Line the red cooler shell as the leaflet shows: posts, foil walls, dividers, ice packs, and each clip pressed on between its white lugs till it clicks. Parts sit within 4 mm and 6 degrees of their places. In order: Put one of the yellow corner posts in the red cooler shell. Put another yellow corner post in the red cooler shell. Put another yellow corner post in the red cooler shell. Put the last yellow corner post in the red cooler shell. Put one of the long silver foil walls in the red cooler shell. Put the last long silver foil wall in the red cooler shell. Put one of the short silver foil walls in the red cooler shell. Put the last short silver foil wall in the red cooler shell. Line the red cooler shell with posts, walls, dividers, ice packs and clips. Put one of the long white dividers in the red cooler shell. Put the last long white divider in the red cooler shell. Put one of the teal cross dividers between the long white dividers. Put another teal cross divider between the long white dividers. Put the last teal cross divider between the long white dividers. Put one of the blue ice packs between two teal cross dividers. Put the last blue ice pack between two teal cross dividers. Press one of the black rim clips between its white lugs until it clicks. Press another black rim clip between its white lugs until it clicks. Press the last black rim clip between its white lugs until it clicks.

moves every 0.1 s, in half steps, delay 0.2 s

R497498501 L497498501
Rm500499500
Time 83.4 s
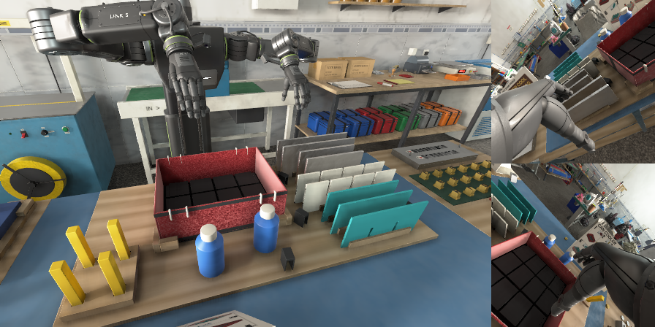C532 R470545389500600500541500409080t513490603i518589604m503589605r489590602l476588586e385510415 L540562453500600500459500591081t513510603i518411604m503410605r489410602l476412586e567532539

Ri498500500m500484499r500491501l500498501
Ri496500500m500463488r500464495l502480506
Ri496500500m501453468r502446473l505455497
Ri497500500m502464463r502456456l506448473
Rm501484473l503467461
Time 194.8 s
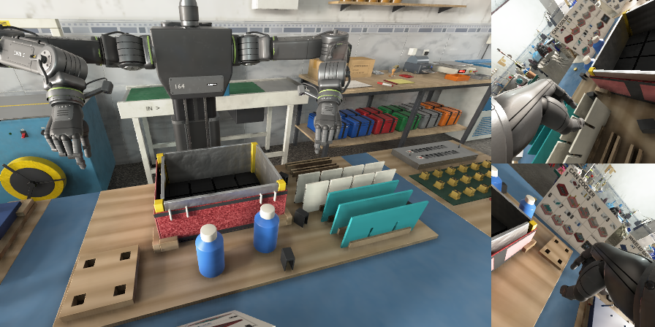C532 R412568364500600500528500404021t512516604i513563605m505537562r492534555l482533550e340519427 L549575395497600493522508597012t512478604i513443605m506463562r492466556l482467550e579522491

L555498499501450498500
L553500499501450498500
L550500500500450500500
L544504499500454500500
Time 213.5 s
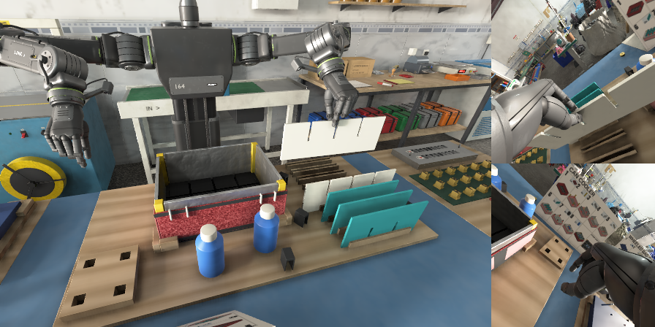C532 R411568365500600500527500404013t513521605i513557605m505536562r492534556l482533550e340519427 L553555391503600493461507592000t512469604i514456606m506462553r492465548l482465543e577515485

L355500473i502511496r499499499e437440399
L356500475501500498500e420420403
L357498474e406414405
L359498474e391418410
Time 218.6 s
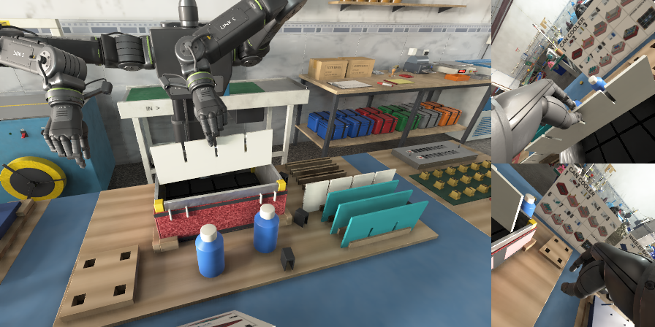C532 R411568364500600500527500404013t513521605i513557605m505536562r492534556l482533550e340519427 L480561375513599492465512593000t513468604i514455605m506462553r491464547l483467544e524489439

L507516505498500506500
L509528504498500506500
L509540504e504518491
L505564504e497530481
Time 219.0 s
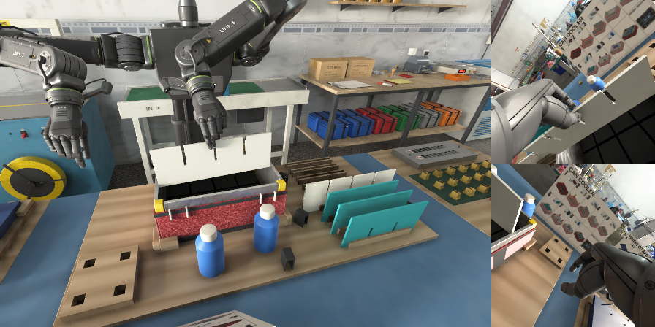C532 R411568364500600500527500404013t513521605i513557605m505536562r492534556l482533550e340519427 L480563375512599492465512593000t513468604i514455605m506462553r491464547l483467544e525490438

L503584503499502502500e501556472
L501598503e503576467
L501598503
L503572503
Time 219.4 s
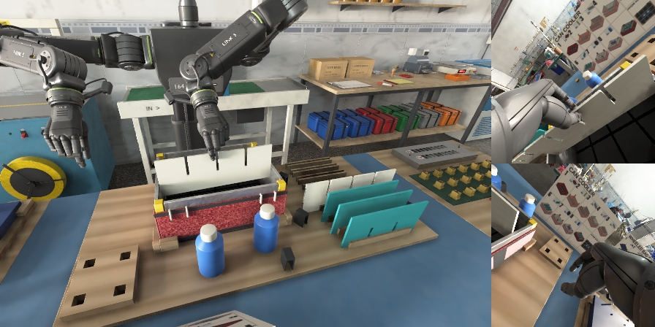C532 R411568364500600500527500404013t513521605i513557605m505536562r492534556l482533550e340519427 L481572375510599491465512593000t513468604i514455605m506462553r491464547l483467544e525495436

hold
hold
L500502504
hold
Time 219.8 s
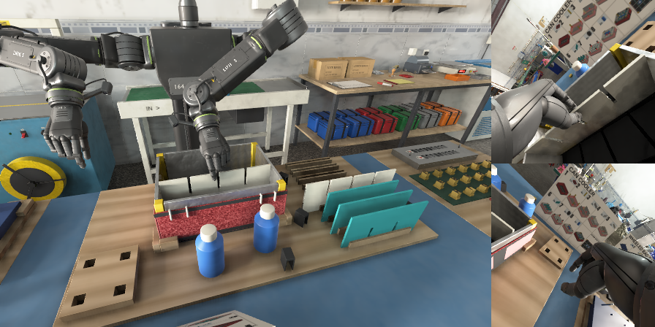C532 R411568364500600500527501404013t513521605i513557605m505536562r492534556l482533550e340519427 L481586375510599491465512593000t513468604i514455605m506462553r491464547l483467544e525504432

hold
L501500503
L499502502499504497500
L499504502
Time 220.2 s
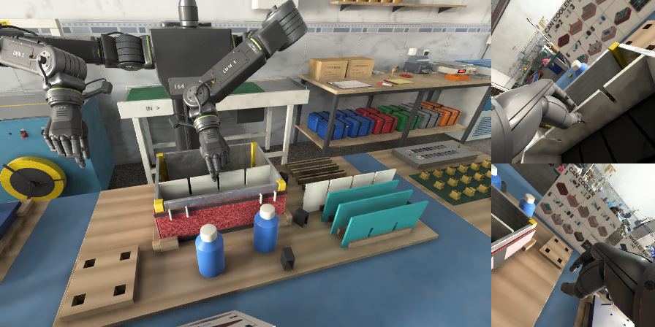C532 R411568364500600500527500404013t513521605i513557605m505536562r492534556l482533550e340519427 L481586375510599491465512593000t513468604i514455605m506462553r491464547l483467544e525505432

L499506502
L501506503
L501510503
L503512503
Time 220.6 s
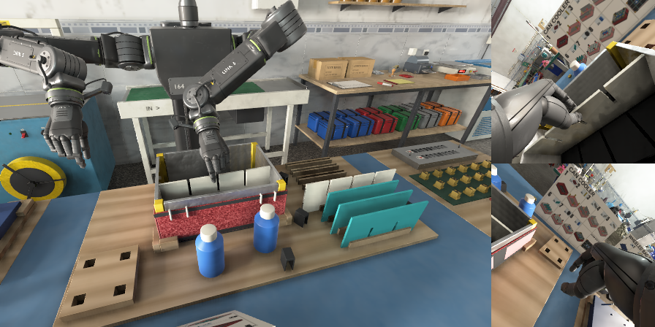C532 R411568364500600500527500404013t513521605i513557605m505536562r492534556l482533550e340519427 L481587375511599491467513594000t513468604i514455605m506462553r491464547l483467544e525505431

L504512502
L504512502497500501500
L504514502e506520496
L503514503497500501500e512526497
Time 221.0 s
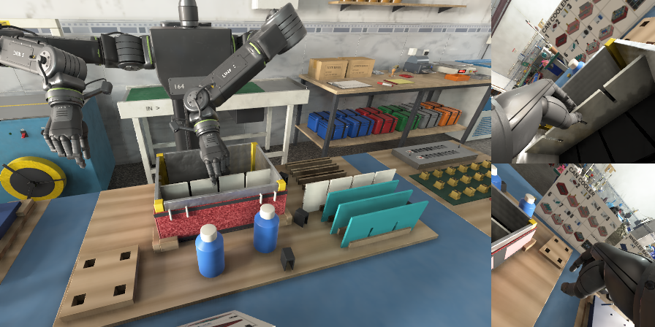C532 R411568364500600500527500404013t513521605i513557605m505536562r492534556l482533550e340519427 L481589375511599490467513594000t513468604i514455605m506462553r491464547l483467544e525507431

L503512503497500501500e512528497
L501510503e510524498
L501506503
hold
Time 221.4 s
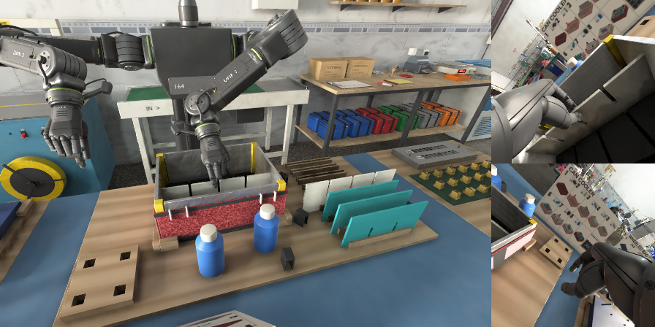C532 R411568364500600500527500404013t513521605i513557605m505536562r492534556l482533550e340519427 L481591375510599489467514593000t513468604i514455605m506462553r491464547l483467544e526510430

hold
L502500501t502491497i502510497l500501501
Lt501496499i501504499l500500501
L503500499t500501500i499500500l500499500
Lt500501500i499499500l500499500
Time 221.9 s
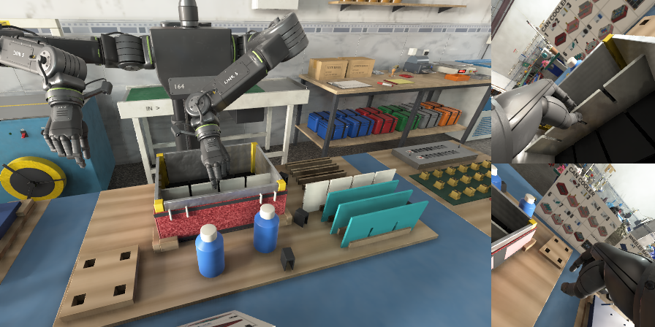C532 R411568364500600500527500404013t513521605i513557605m505536562r492534556l482533550e340519427 L481592375510599489467514593000t513467604i514455606m506462553r491464547l482467544e527512430

L503500499t500502500i499498500
Lt500502500i500498500
L503498499t500505500i500495499r500500501
Lt500509500i499491499m500499503l501500501
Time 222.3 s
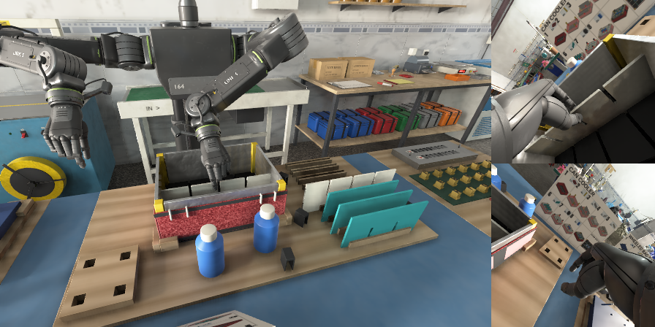C532 R411568364500600500527501404013t513521605i513557605m505536562r492534556l482533550e340519427 L481592374510599489467514593000t513470604i513453606m506462553r491464547l482467544e527512430

Lt500506500m500501505r500502505
L502492501t500504500m500503505r500501503l501501504
L502478501m499501505r501503504
L502458501m499499503r501502503
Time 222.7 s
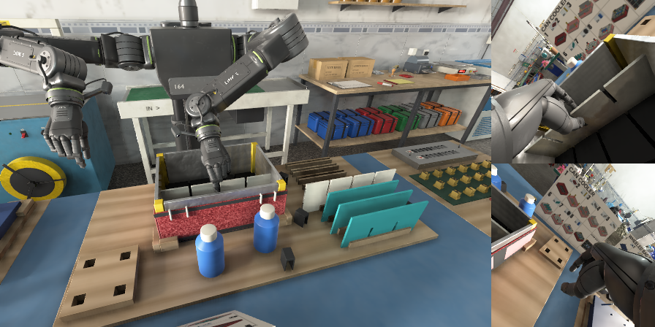C532 R411568364500600500527500404013t513521605i513557605m505536562r492534556l482533550e340519427 L481592374510599489467514593011t513477604i513445605m506462557r491465550l482467545e527512430

L501434503m500499503
L506418502m500500502r500500502l500500501e512450518
L518422503l500500501
L536436507l500500501
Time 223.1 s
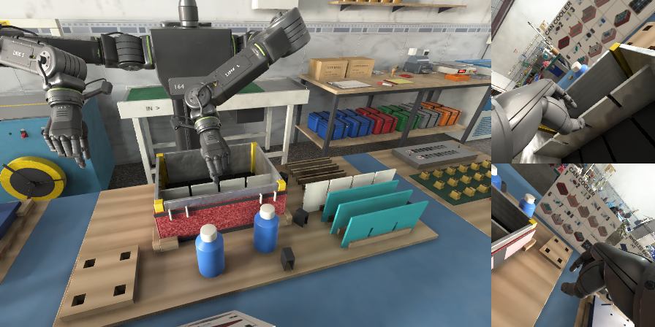C532 R411568364500600500527501404013t513521605i513557605m505536562r492534556l482533550e340519427 L481585374510599489467514593012t513478604i512443605m505463561r492467553l482468548e528509431

L566460509501498503500m500500501r500499501
L593478511l500500501
L618492514503498503500e588492553
L633496515503498503500e593496562
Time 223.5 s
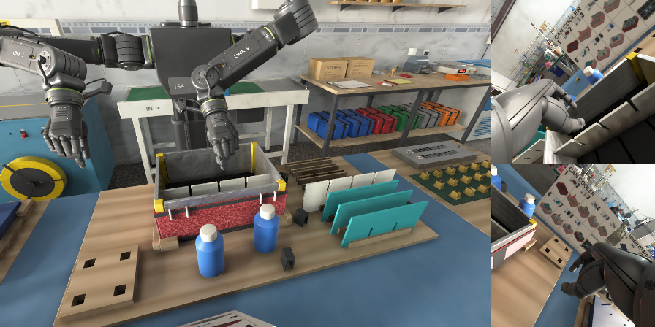C532 R411568364500600500527500404013t513521605i513557605m505536562r492534556l482533550e340519427 L488575374509599489466514593012t513478604i512443605m505463562r492467555l482468549e534502436

L639498516503498503500e594498571
L643498517503496503500e598518577
L643498517e598532581
L643500516501496503500
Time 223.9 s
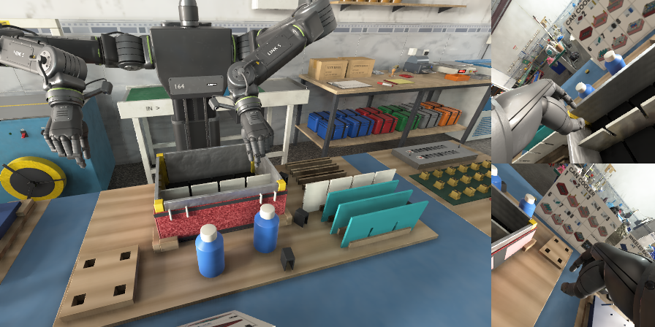C532 R411568364500600500527500404013t513521605i513557605m505536562r492534556l482533550e340519427 L509575377508599490465512593012t513478604i512443605m505463562r492466555l482468550e549501446

L643500516500496504500e583546586
L645500516
L644498518503498503500
L643498517503498503500e549538578
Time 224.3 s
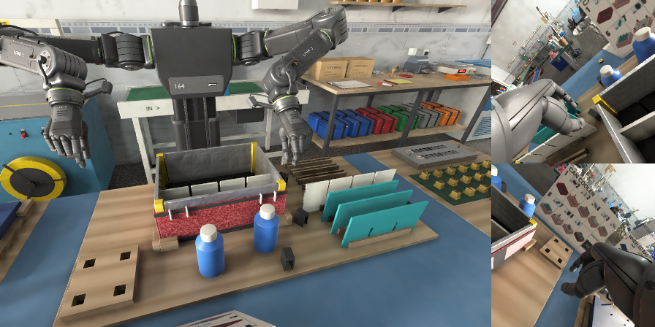C532 R411568364500600500527500404013t513521605i513557605m505536562r492534556l482533550e340519427 L529574379506599491464510593012t513478604i512443605m505463562r492466555l482468550e564506459

L641498517503496503500
L637500515501496503500
L620504514501496503500
L599514512
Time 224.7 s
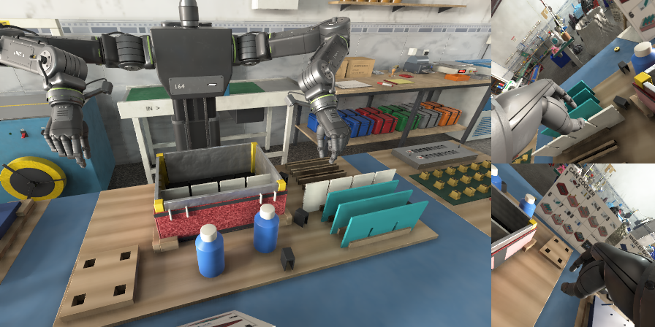C532 R411568364500600500527500404013t513521605i513557605m505536562r492534556l482533550e340519427 L552574381503600493462508592012t513478604i512443605m505463562r492466555l482468550e573512473

L568532509
L541552507
L520568504
L507576503e497524481
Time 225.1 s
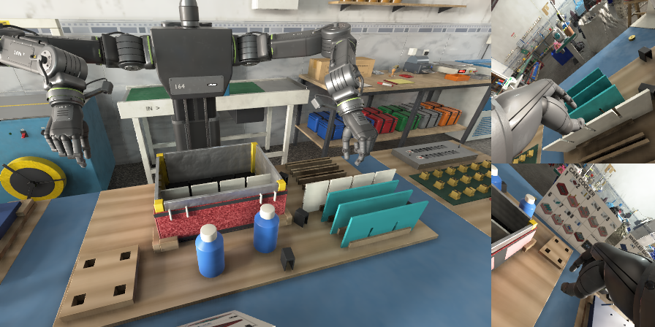C532 R411568365500600500527500404013t513521605i513557605m505536562r492534556l482533550e340519427 L571578384502600493461507592012t513478604i512443605m505463562r492466555l482468550e576516480

L501570503
L498556504
L498534504
hold
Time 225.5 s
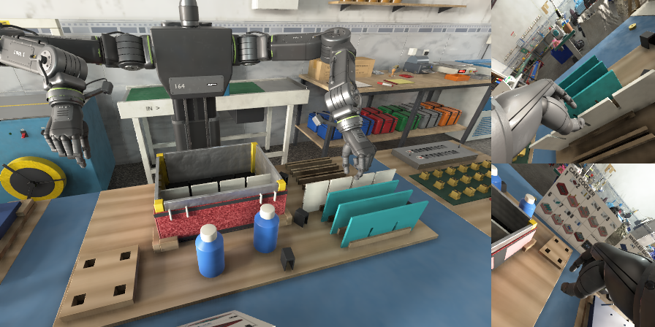C532 R411568364500600500527500404013t513521605i513557605m505536562r492534556l482533550e340519427 L572590384502600494461507592012t513478604i512443605m505463562r492466555l482468550e576520478

hold
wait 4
L496498500
hold
hold
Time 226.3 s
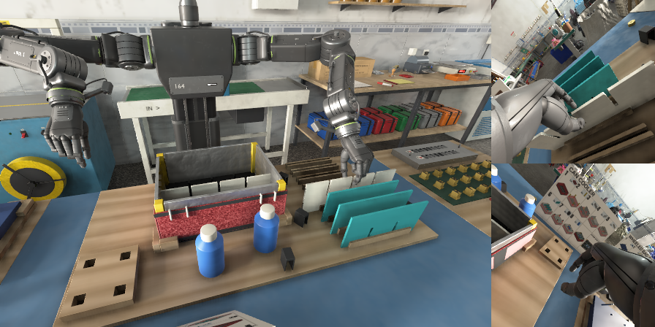C532 R411568364500600500527500404013t513521605i513557605m505536562r492534556l482533550e340519427 L572593384502600493461507592012t513478604i512443605m505463562r492466555l482468550e576522477

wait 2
Lt500498500i500502500
Lt499496500i500504500
hold
Lt500497500i501504500
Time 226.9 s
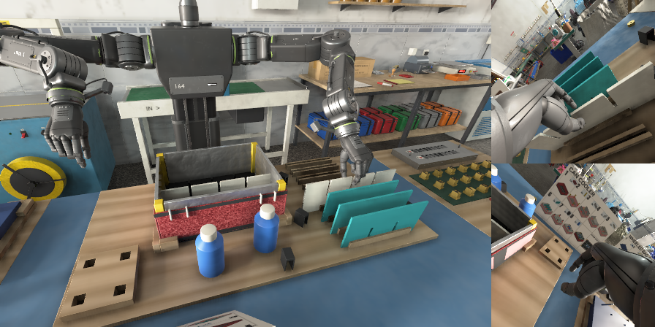C532 R411568364500600500527500404013t513521605i513557605m505536562r492534556l482533550e340519427 L572593384502600493461507592011t513477604i513443605m505463562r492466555l482468550e576522477

Lt500497500i500504500
Lt500497500i500504500
Lt500497500i500504500
Lt500497500i500505500
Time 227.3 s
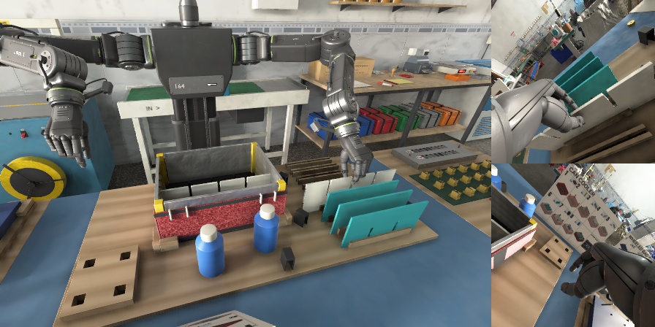C532 R411568364500600500527500404013t513521605i513557605m505536562r492534556l482533550e340519427 L572593384502600493461507592005t512474604i513448605m505463562r492466555l482468550e576522477

Lt500497500i500505500
Lt500496500i501505500
Lt500496500i501505499
Lt501498499
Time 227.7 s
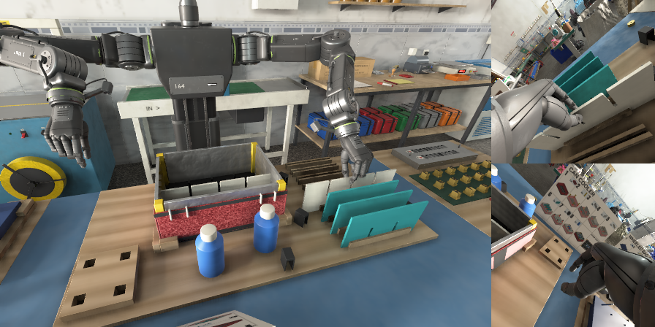C532 R411568364500600500527500404013t513521605i513557605m505536562r492534556l482533550e340519427 L572593384502600493461507592000t512470604i513453606m505463562r492466555l482468550e576522477

Lt501493497i501508496m500500498r499500499l500499499
Lt502488495i502512495m500500497r500500497l501500498
L499496502t501488496i502510496
L499482502i502510496m500500497l501500498
L499462502m500500497r500500498l501500498
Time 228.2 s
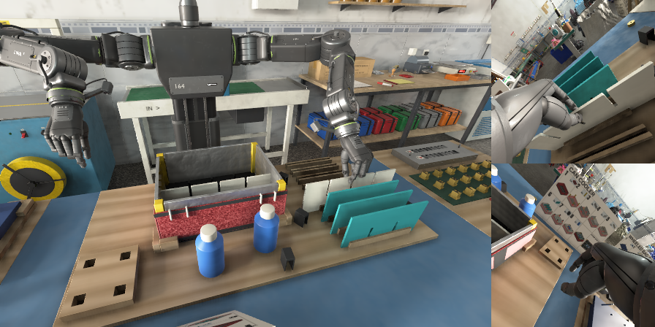C532 R411568364500600500527500404013t513521605i513557605m505536562r492534556l482533550e340519427 L572593384502600493461507592000t513469604i514456605m505463561r492466554l482467549e576522477

L499432502r500500498
L501406503m500500497r500500498l500500498
L499382502e500456520
L498370504m500500498r499500498l500500498e497452516
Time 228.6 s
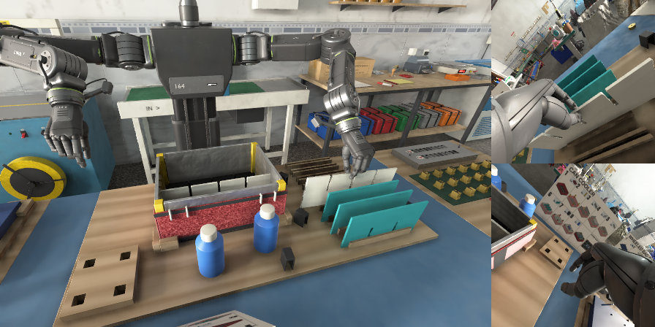C532 R411568364500600500527501404013t513521605i513557605m505536562r492534556l482533550e340519427 L572588384502600493460507592000t513468604i515456605m505463557r492466551l483467547e576520478

L490372502t502490496m500500498r499500498
L481382505
L458406506
L435432509m500499499r500499499l500499499
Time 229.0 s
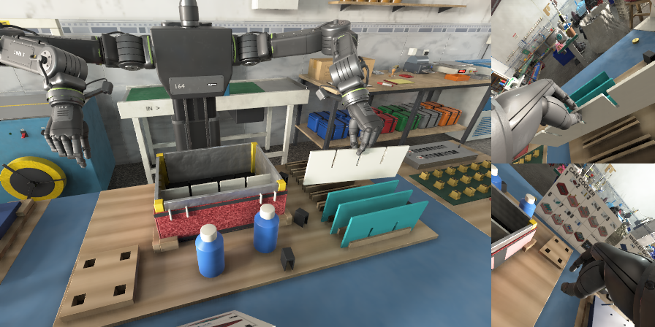C532 R411568364500600500527501404013t513521605i513557605m505536562r492534556l482533550e340519427 L572568384502600493460507592000t513468604i515456605m505463555r492467549l483467545e576513482

L406460512e486470481
L383480513501500498500e482470471
L369492516e478470460
L362496517e473470451
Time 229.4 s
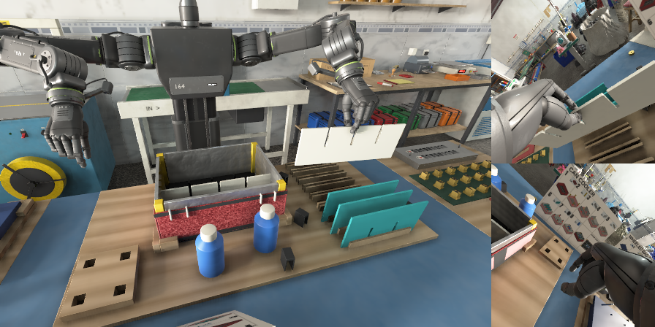C532 R411568364500600500527501404013t513521605i513557605m505536562r492534556l482533550e340519427 L563556385502600493461507592000t513468604i515456605m505462553r492466548l482466544e575509482

L360498516e466468442
L358498516503500499500e458466434
L358498516e451468427
L358498516e438454426
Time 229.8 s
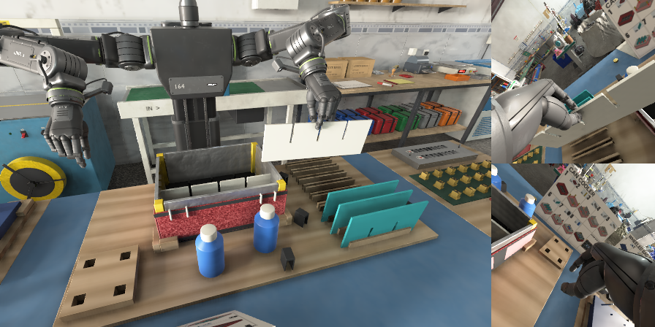C532 R411568364500600500527500404013t513521605i513557605m505536562r492534556l482533550e340519427 L541555386503600493460508591000t513468604i515456605m505462553r492466548l482466544e571503475

L360500518e422440428
L360500518501502498500e405424431
L361500519e389422435
L362498517e381428438
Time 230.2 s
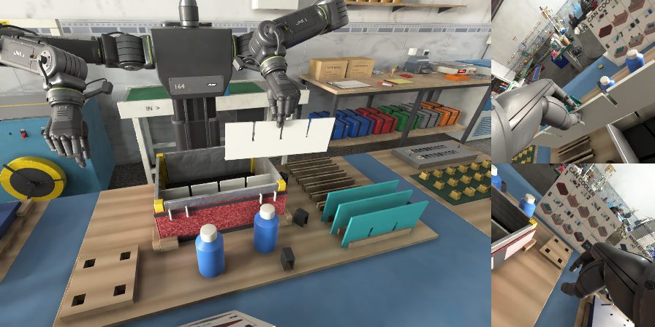C532 R411568364500600500527501404013t513521605i513557605m505536562r492534556l482533550e340519427 L518555388504600494460507591000t513468604i515456605m505462553r492466548l482466544e562496463

L364498518e373436446
L368498518500500500500e372446454
L384500516e388464463
L405502514
